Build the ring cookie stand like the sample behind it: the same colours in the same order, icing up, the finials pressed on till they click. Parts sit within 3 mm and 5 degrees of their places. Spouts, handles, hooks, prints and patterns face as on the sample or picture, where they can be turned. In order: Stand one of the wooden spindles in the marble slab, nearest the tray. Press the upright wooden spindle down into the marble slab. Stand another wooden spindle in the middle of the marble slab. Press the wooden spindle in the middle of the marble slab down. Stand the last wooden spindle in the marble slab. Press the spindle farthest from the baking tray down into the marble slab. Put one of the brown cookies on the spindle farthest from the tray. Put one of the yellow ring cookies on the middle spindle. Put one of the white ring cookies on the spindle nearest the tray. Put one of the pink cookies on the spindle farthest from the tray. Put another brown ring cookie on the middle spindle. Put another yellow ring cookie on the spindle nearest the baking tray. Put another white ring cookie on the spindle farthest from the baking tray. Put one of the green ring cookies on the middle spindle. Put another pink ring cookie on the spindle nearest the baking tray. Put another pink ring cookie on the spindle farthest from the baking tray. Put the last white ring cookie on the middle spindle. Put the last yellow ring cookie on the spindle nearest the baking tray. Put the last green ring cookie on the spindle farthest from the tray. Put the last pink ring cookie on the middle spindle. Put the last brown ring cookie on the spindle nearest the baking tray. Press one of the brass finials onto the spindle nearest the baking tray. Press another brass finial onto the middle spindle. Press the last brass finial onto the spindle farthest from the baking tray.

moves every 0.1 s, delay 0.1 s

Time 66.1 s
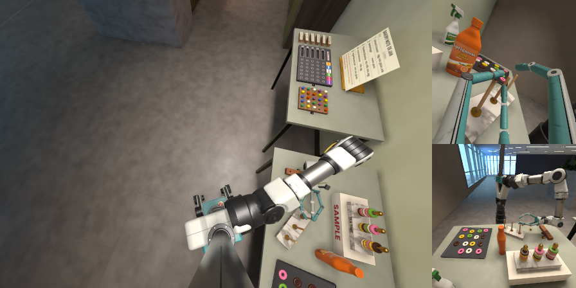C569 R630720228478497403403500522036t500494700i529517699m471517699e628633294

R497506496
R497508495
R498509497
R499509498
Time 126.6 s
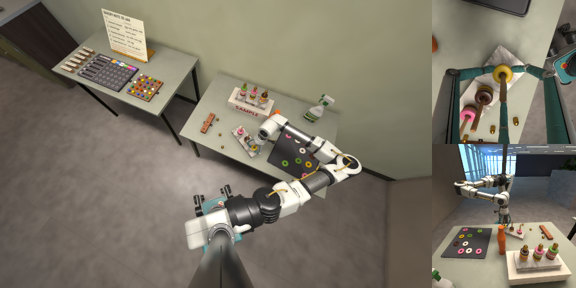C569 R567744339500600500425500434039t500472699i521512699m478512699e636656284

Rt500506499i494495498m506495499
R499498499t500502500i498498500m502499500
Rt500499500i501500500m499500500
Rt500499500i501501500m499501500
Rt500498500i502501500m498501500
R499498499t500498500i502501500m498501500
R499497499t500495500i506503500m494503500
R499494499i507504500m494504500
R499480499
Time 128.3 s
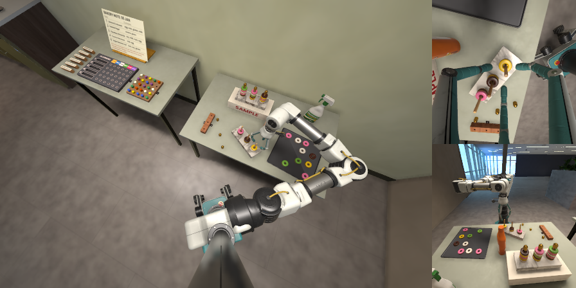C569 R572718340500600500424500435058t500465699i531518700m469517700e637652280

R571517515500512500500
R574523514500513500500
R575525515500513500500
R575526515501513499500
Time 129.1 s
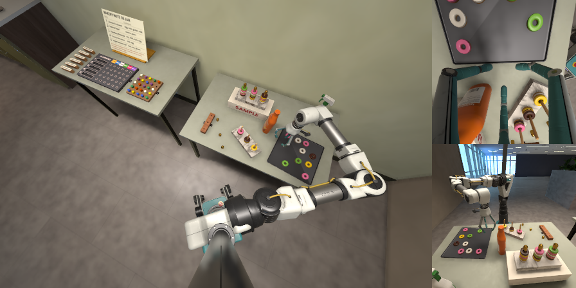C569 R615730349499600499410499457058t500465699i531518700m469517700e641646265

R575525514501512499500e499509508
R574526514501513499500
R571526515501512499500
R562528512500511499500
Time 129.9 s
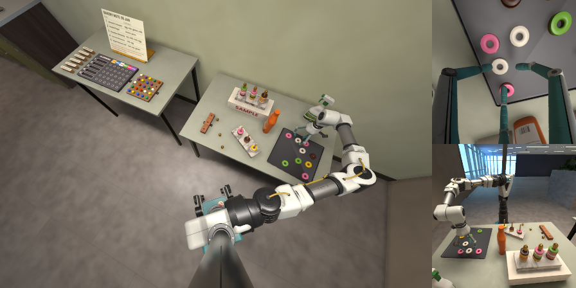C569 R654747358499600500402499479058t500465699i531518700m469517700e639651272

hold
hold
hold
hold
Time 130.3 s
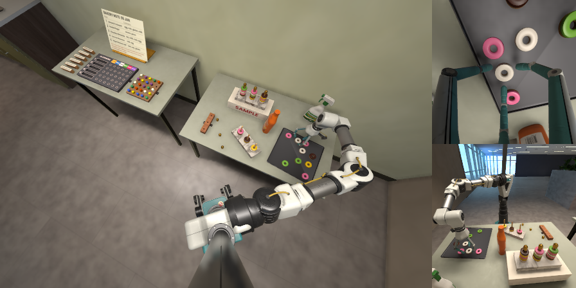C569 R656752358500600500402500480058t500465699i531518700m469517700e639652273

hold
R498503499t500505500i495497500m505498500
R498507499
R498509499t500505500m505497500
R498507499t500505500i495497500m504497500
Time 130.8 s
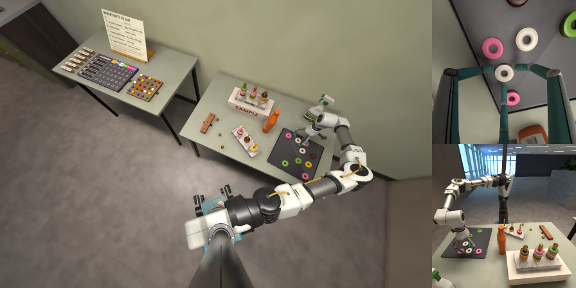C569 R656753358500600500402500480050t500469699i527515700m473516700e639652273

Rt500505500i495497500m504497500
R499501498t500505500i495497500m505497500
Rt500502499i497499499m503498499
R499498499t500505498i492496497m508495497
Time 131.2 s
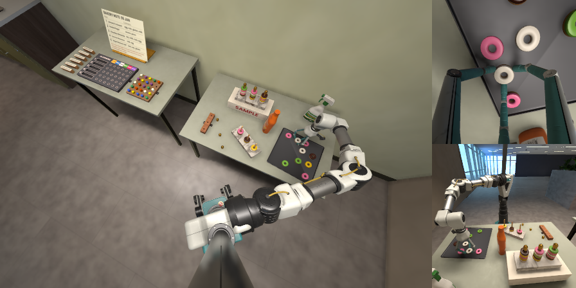C569 R656755358500600501402500480041t500474700i523513700m476514700e639652274

R497486498t500508497i489494496m512493496
R493473496t500508498m511494497
R482462491500498500500
R469459485500497500500m511494497
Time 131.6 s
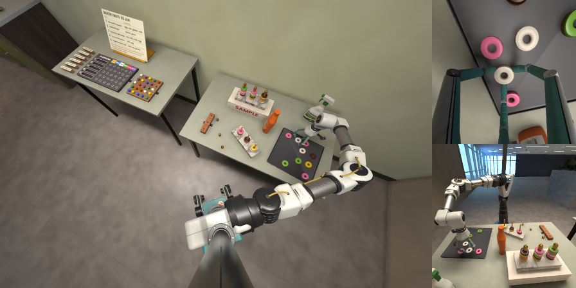C569 R656754358500600500402500479039t500474699i522513699m477513699e639652273

R455464479499495500500
R443469475499494500500t500507499
R436473475499493500500e504491477
R432474476500493500500
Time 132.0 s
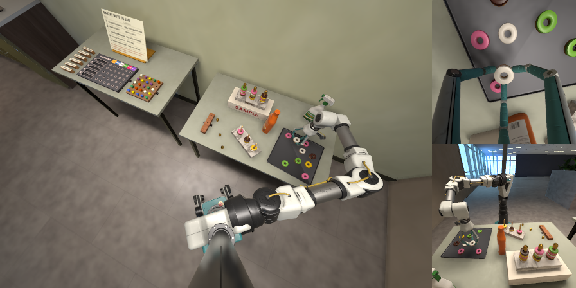C569 R644742353500600500403500476039t500474699i522513699m477513699e641647265

R431475479500493501500
R430475483500493501500
R429475487499492501500
R428474492499492501500
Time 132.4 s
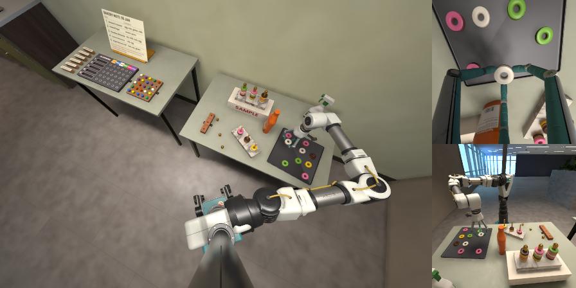C569 R624735347500600501405501468039t500474699i522513699m477513699e641644260

R428474497499492500500
R428474501500492500500
R429474506500492500500
R430474511500492500500
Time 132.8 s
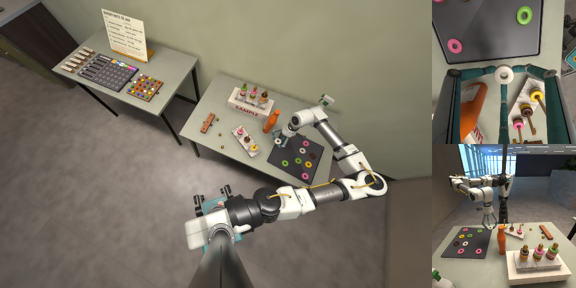C569 R603727346500600500408500461039t500474699i522513699m477513699e641646265

R430475516500492501500
R430478520500492501500
R431482525500492501500
R433487529500492500500e468521564
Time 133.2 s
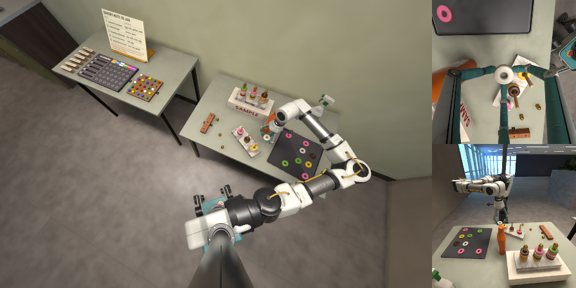C569 R582720350500600500412500453039t500474699i522513699m477513699e637652280

R434492534500492500500
R436496537500492500500
R439498539500493500500
R445501538500494500500
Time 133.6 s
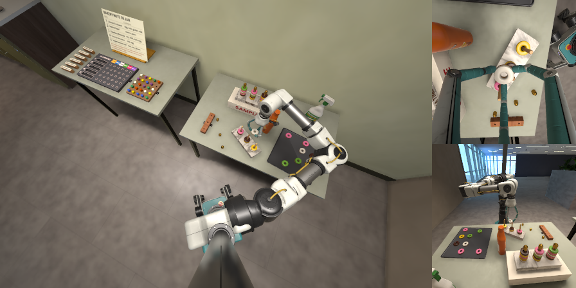C569 R562718360500600500416500446039t500474699i522513699m477513699e626659300

R457504531501495500500
R469507522501496500500
R482505512
R491503505
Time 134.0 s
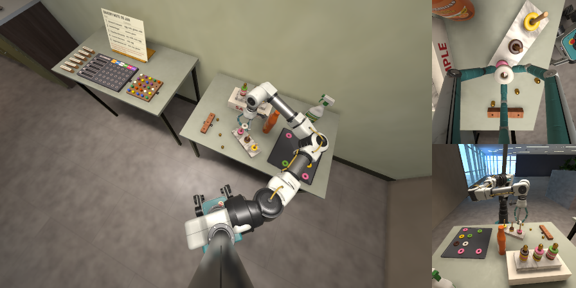C569 R548719370500600499419500441039t500474699i522513699m477513699e615663314

hold
hold
hold
hold
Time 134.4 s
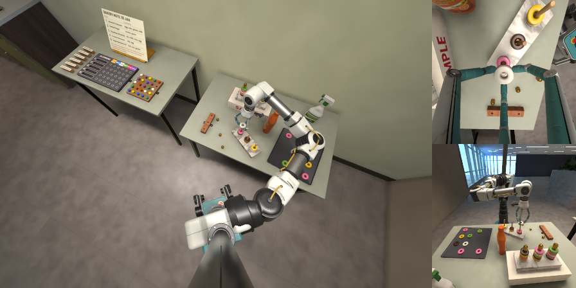C569 R546720372500600500420500440039t500474699i522513699m477513699e613663315

R500509499
R500520500
R500533500
R500540500
R500541499
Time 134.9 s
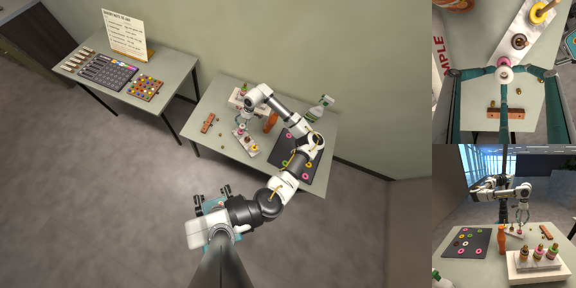C569 R546725372500600500420500440039t500474699i522513699m477513699e613665315

R500537499
R500528499
R499520499
hold
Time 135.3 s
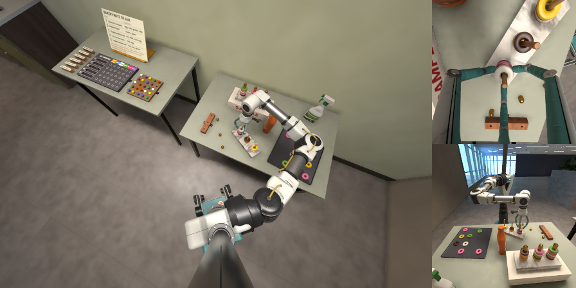C569 R546737372500600500420500440039t500474699i522513699m477513699e613668314

hold
hold
hold
Rt500504499i495498499m506497498
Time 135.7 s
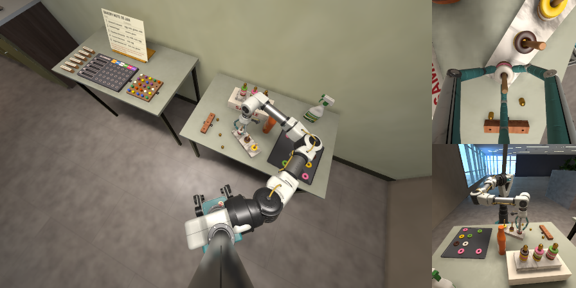C569 R546740372500600500420500440039t500474699i522513699m477513699e613669314

Rt500501500i500500501m500500501
Rt500499500i501500500m499500500
R499498499t500498500i501500500m499501500
Rt500497500i501501499m498501499e501497500
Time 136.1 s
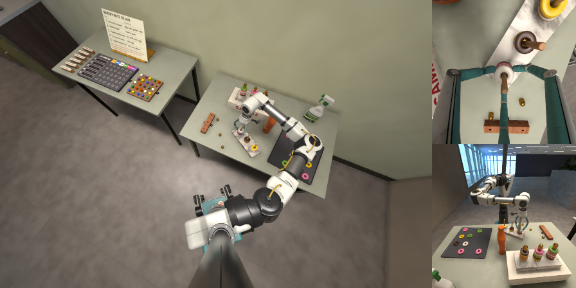C569 R546740372500600500420500440042t500473699i524514700m476514700e613669314

Rt500497500i502502500m498501500
Rt500493500i506504500m494503500
R500494499
R499481499
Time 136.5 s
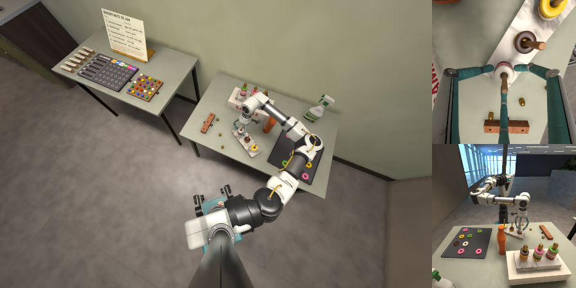C569 R546739372500600500420500440053t500467699i528516699m471516699e613668314

R499465498
R500448498
R502438496i501500500
R510441491
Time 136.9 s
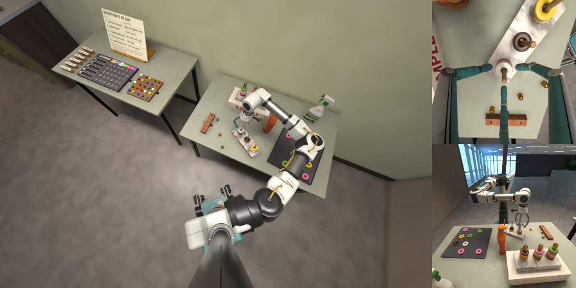C569 R546730372500600500420500440057t500465699i530518699m469517699e613666314

R520452482500499500500
R535470472500498500500
R547486463500497500500
R555497457500496500500
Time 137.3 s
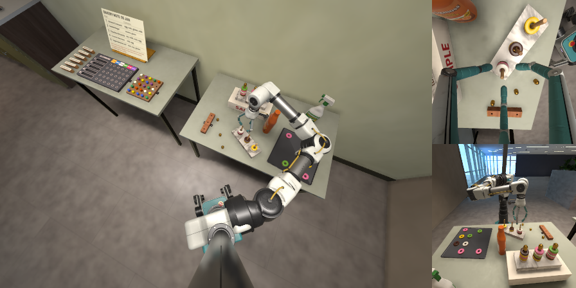C569 R553716367500600501421500439058t500465699i531517699m469517699e617661311

R559502454499496499500
R560505453499496499500
R559507452499496500500
R559512453500496500500
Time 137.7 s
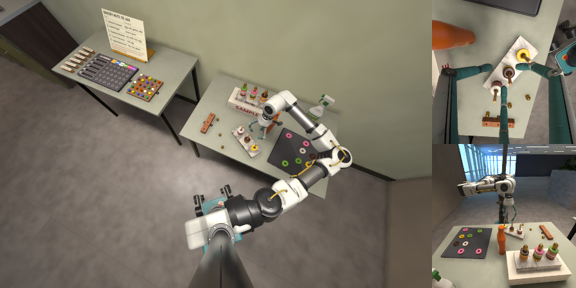C569 R570717354500600500423500436058t500465699i531517699m469517699e631657294

R557517454500496500500
R556524455500496500500e520474429
R555528456
R554531457500497500500
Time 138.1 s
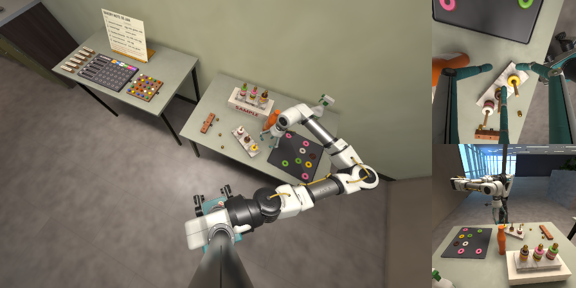C569 R588723341500600500426500433058t500465699i531517699m469517699e640648271

R554532457500497500500
R554533457500496500500
R554533457500496500500e500482445
R554533458
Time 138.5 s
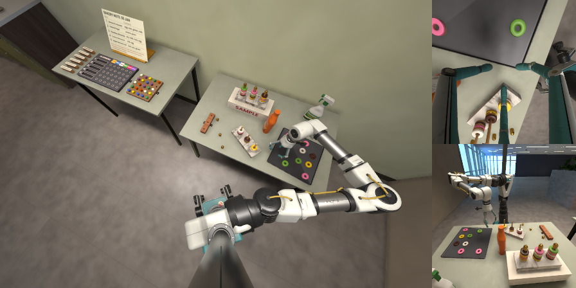C569 R604733328500600500428500430058t500465699i531517699m469517699e642641252

R552533459500497500500
R544534465500497499500
R535535472
R521532482
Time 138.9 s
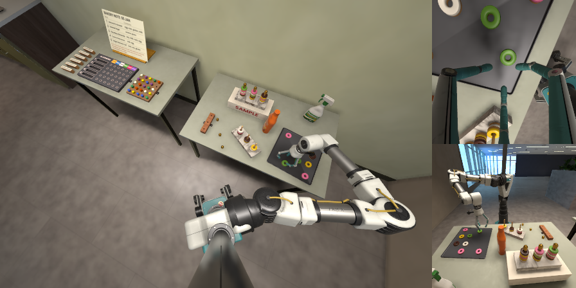C568 R619743317500600500431500428058t500465699i531517699m469517699e641636238

R512527490
R504518495
hold
R500503498500500500500
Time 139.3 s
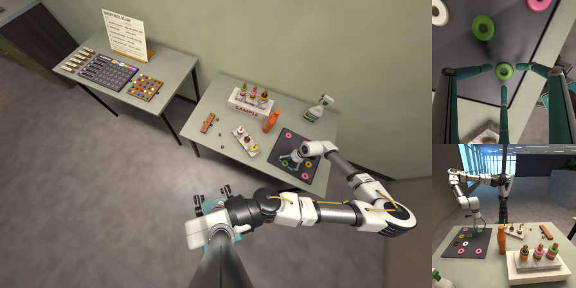C568 R624752314500600500431500427058t500465699i531517699m469517699e641636237

hold
hold
hold
R499503499t500502500i498499500m502499500
R499508499t500504500i496498500m504498500e501507505
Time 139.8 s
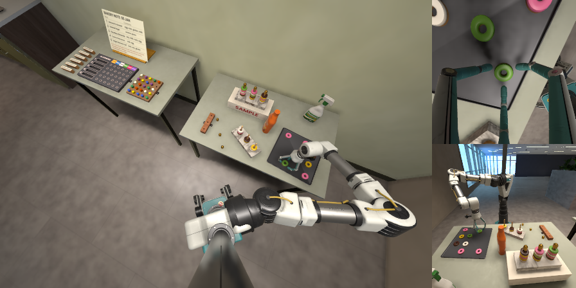C568 R624752314500600500431500427058t500465699i531517699m469517699e641636237

R499509500t500504500i496498500
R499508500t500504500i496498500m504498500
Rt500504500i496498500m504498500
Rt500504500i496498500m504498500
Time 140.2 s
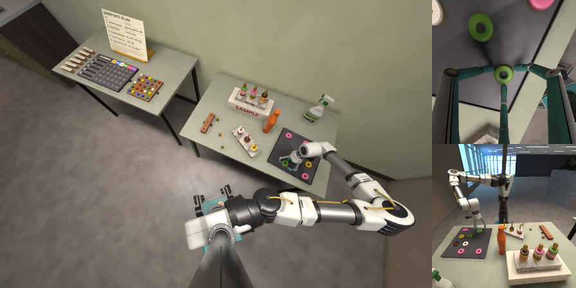C568 R624755314500600500431500427048t500470699i527515699m473515699e641637238

Rt500504500i496498500m504498500
R498497499t500504500i496498500m504498500
R494486502t500502499i496498499m504498499
R488473506t500506498i491494497m509494497
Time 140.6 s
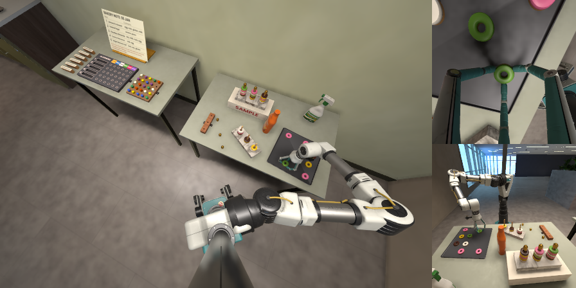C568 R624755314500600500431500427041t500473699i523514700m476514700e642637238

R475461514t500507498i489493497m511493497
R463455521i490494497m510494497e502504514
R452454528e503509525
R446454532e503513535
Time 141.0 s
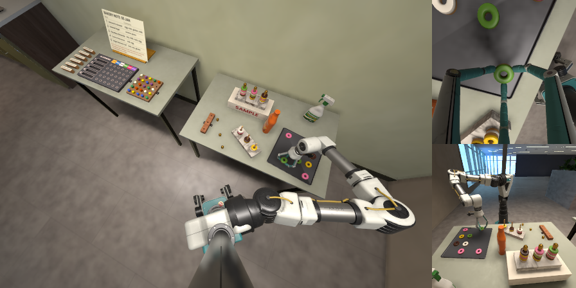C568 R618746317500600500431500427040t500473699i523513699m477513699e641636239

R443455534e503516541
R442455534
R442456534
R442456534
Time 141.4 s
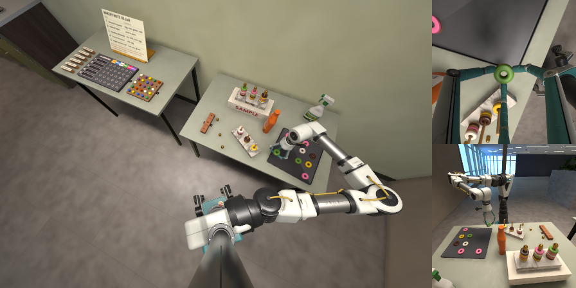C569 R602733327500600500431500427040t500473699i523513699m477513699e642641250

R440460535
R439465536
R437475537
R435484538
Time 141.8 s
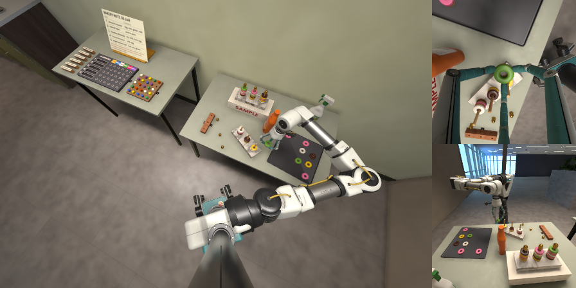C569 R582720340500600500431500427040t500473699i523513699m477513699e640648269

R435493539
R437499537
R449504529
R462506520e477511535
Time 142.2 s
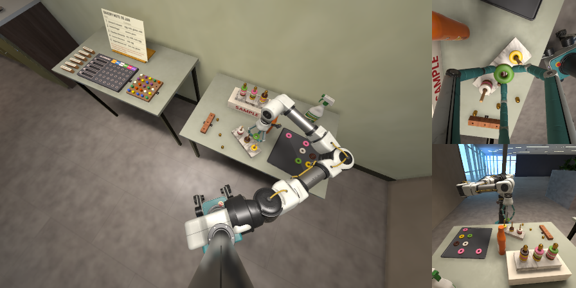C569 R563718351500600500431500427040t500473699i523513699m477513699e631657292

R478505511
hold
R496501501
hold
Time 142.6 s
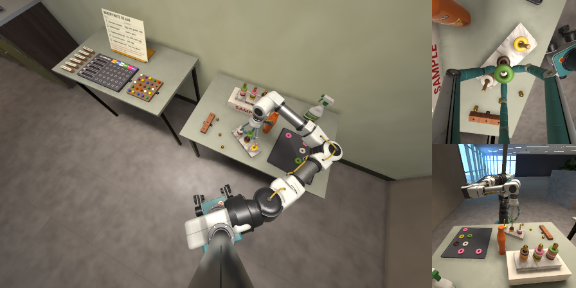C569 R556720356500600500431500427040t500473699i523513699m477513699e625660302

hold
hold
R499509499
R500520499
R500533499
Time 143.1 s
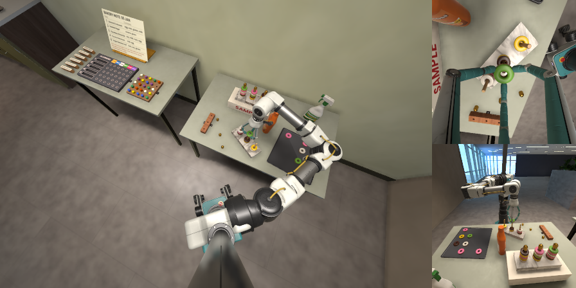C569 R556721356500600500431500427040t500473699i523513699m477513699e625660302

R500540499
R500541499
R500538499
R499529499
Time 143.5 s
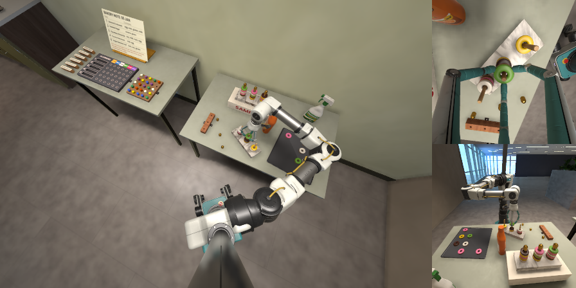C569 R556732356500600500431500427040t500473699i523513699m477513699e626662301

R499520499
R499511499
hold
hold
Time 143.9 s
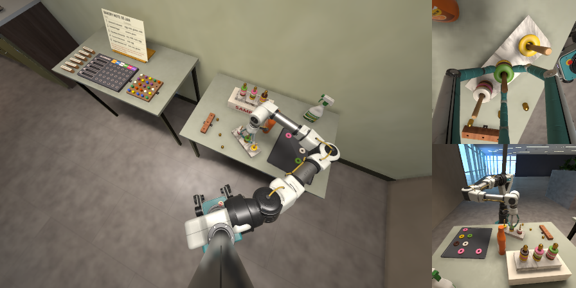C569 R556740356500600500431500427040t500473699i523513699m477513699e626664301

hold
Rt500505499i493495498m507496498
R499498499t500502500i498498500m502499500
Rt500499500i501500500m499500500
Rt500499500i501501500m499501500
Rt500498500i501501500m499501500
Rt500498500i502501500m498501500
R500497498t500494500i505503500m495503500
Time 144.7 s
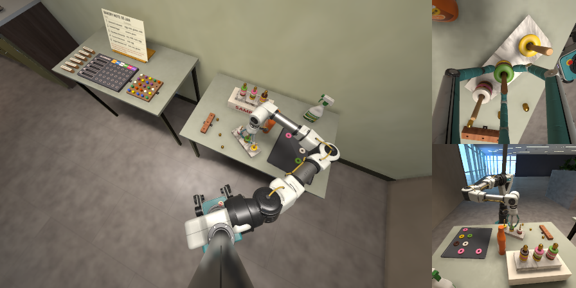C569 R556740356500600500431500427044t500471699i524514699m476514699e626664301

R500494498i506503500m494503500
R500482498t500496500i504503500
R499466499m498501500
R499449499
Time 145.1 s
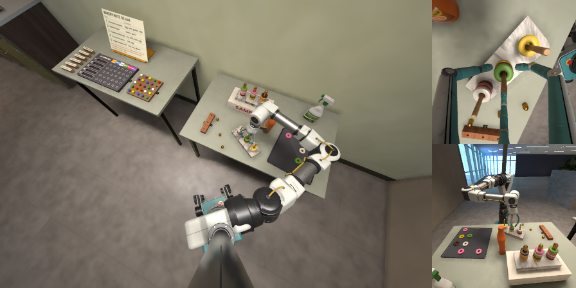C569 R556738356500600500431500427057t500465699i530517699m470517699e626664300

R502439499
R511440496500503500500
R523448493500507500500
R540464489500512500500
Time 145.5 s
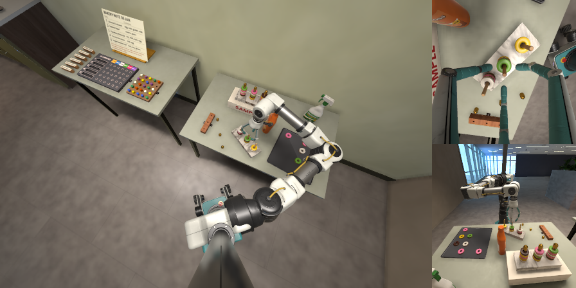C569 R558721356500600500431500428057t500465699i530518699m470517699e626661300

R555477488500516500500
R566487488500519500500
R571492491500520500500
R574494494500521499500
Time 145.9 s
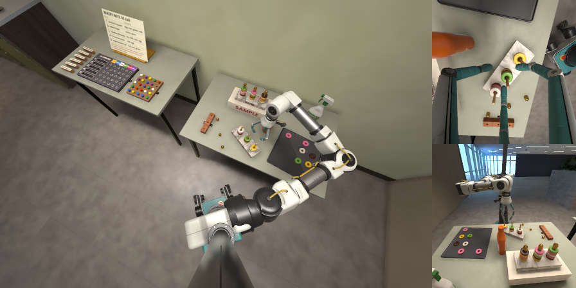C569 R574714353499600500420500440057t500465699i530518699m470517699e633655290

R574495498500522499500e517485457
R574496503500522499500e512489466
R573500507500522500500e509494472
R569508511500521500500e506496479
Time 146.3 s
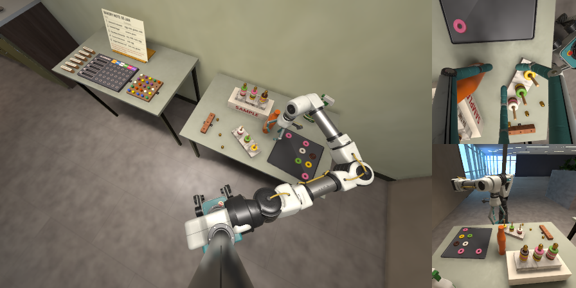C569 R596713353500600500408500460057t500465699i530518699m470517699e639650276

R565519513500520500500
R560532515500518499500
R555541517500517499500
R551547519500516499500
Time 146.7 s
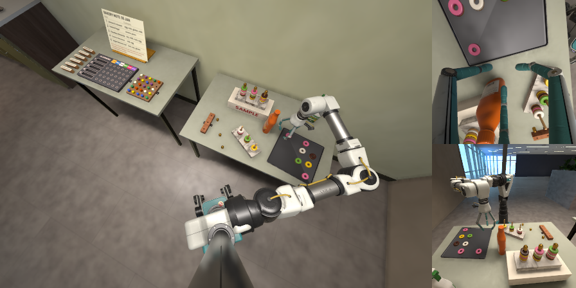C569 R616719357499600500402499480057t500465699i530518699m470517699e640649271

R548550520501515499500
R546552521501514499500
R544551522501514499500
R537550519501512499500
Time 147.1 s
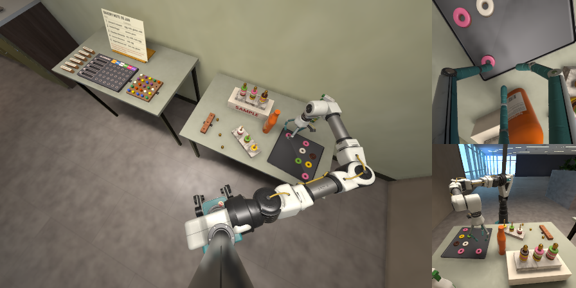C569 R631734363499600499400499495057t500465699i530518699m470517699e639650274

R529546515501509499500
R518539509501506499500
R509530504
R503518501
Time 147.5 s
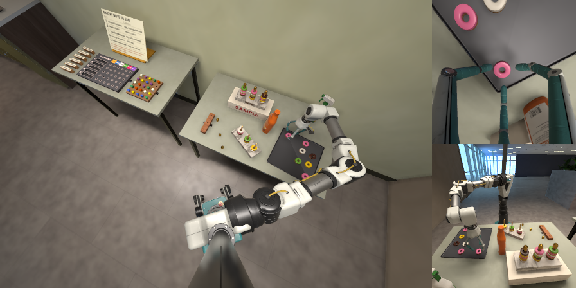C569 R639748368499600500400499505057t500465699i530518699m470517699e637654280

R500509500
hold
hold
hold
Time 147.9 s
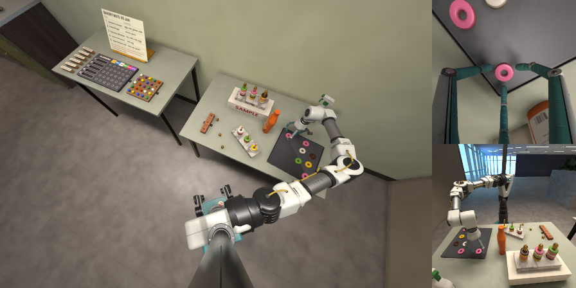C569 R640752368500600500400500506057t500465699i530518699m470517699e636656281

hold
R499503499t500504500i496497500m504498500
R499507498
R499509498t500504500i496497500m504498500
R499508498t500504500i496498500m504498500
Rt500504500i496498500m504498500
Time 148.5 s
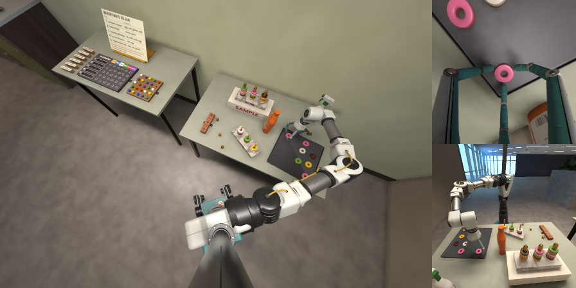C569 R640754368500600500400500506049t500469699i526515699m473515699e636656281

Rt500504500i496498500m504498500
Rt500504500i496498500m504498500
R499497498t500502500i497498499m503498499
R495487495500498500500t500505498i492495497m508495497
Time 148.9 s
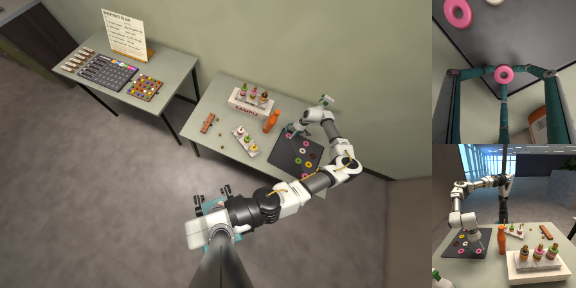C569 R640755368500600500400500506041t500473699i523514700m477514700e636656282

R489475489500496500500t500507498i489493497m511493497
R477464478500492500500t500508498i490494497m510494497
R466461467500488500500
R455461459500484500500
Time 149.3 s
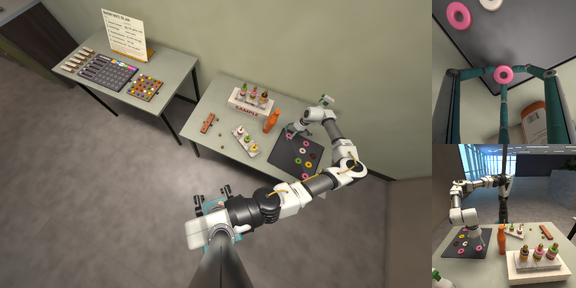C569 R636749365500600500400500501039t500473699i522513699m478513699e637654278

R448463456500482500500e509481466
R442464456500480500500e507485469
R439464459499480500500e505491476
R436464463499479501500
